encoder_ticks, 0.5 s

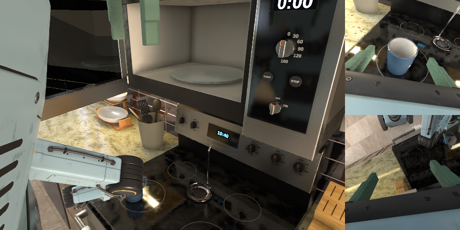R joints 159 -5 -112 58 -19 108 -119, 287 53 729, 0 0 -100, 0 100 0, 110. L joints 63 -9 135 108 23 -92 56, 360 488 120, 89 31 -35, 33 -94 0, 110. Torso joints 546. Camera 147 -283 749, 48 78 -39, 85 -53 -2
3855,1988,773,2706,1837,3278,693,110,2766,1944,3583,3281,2307,1003,2690,110,546

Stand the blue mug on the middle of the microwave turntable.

3854,1987,773,2706,1836,3278,693,110,2758,1950,3583,3236,2311,1037,2673,110,546
